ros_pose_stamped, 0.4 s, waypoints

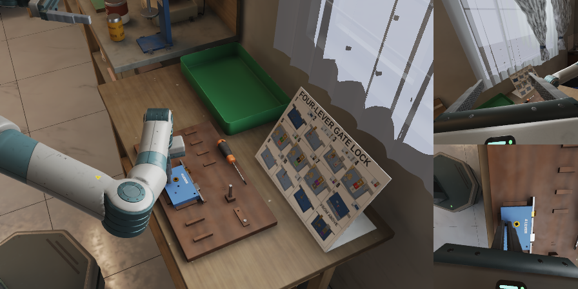R 476 -433 59, 0 1 -100, 84 -54 -1, 8. L 556 -101 512, 56 -83 -7, -83 -55 -12, 128. Base. Camera -51 -1135 1125, 51 47 -72, 67 -74 0
right_pose: {position: {x: 0.4757, y: -0.4326, z: 0.0592}, orientation: {x: -0.878, y: -0.479, z: -0.002, w: 0.005}}
right_gripper: {position: 0.0075}
left_pose: {position: {x: 0.5563, y: -0.1009, z: 0.5125}, orientation: {x: 0.625, y: -0.382, z: 0.619, w: 0.283}}
left_gripper: {position: 0.1280}
base: {forward: 0.0000, left: 0.0000, turn_left: 0.000}

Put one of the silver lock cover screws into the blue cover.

right_pose: {position: {x: 0.4765, y: -0.4334, z: 0.0589}, orientation: {x: -0.759, y: -0.651, z: -0.002, w: 0.002}}
right_gripper: {position: 0.0225}
left_pose: {position: {x: 0.5566, y: -0.1011, z: 0.5123}, orientation: {x: 0.626, y: -0.382, z: 0.618, w: 0.283}}
base: {forward: -0.0001, left: 0.0000, turn_left: 0.000}
